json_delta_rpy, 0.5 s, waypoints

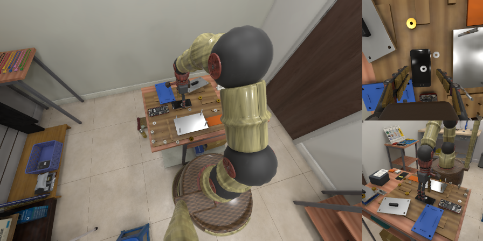R 552 62 62, 0 0 -100, -100 -1 0, 80. Camera 40 178 761, 46 -10 -88, -21 -98 0

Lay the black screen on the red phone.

{"arm": {"position": {"x": -1.0, "y": 0.7, "z": -28.5}, "rotation": {"roll": 0.0, "pitch": 0.0, "yaw": 0.1}}}
